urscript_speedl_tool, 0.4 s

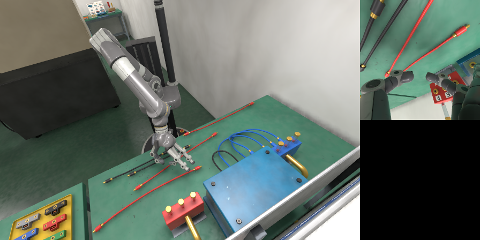R -154 708 424, 0 89 -45, 93 -17 -33, 26, tips 0 -26 158, 30 125 157, 0 23 160, -30 124 157. Base. Camera 811, -9 70 71, 99 12 0

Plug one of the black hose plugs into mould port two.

speedl(in_tool([-0.096, -0.246, 0.047, 0.37, -0.11, 0.47]), a=5)
rq_move(212)
set_thumb([0.000, 0.000, 0.000])
set_index([0.000, 0.000, 0.000])
set_middle([0.000, 0.000, 0.000])
set_ring([0.000, 0.000, 0.000])
set_base([0.000, 0.000, 0.000])
